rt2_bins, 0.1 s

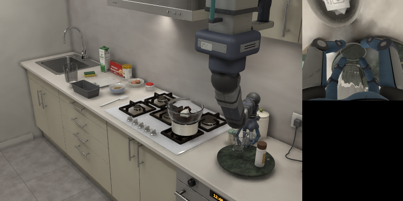R 434 165 949, -8 -1 -100, -62 -78 5, 50, tips 0 -31 146, 34 1 145, -1 34 145, -32 0 145. Base. Camera -966 -753 1903, 57 71 -40, 78 -63 -1

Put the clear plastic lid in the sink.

0 128 128 130 128 128 128 196 128 128 128 128 128 128 128 128 128 128 128 128 128 128 128
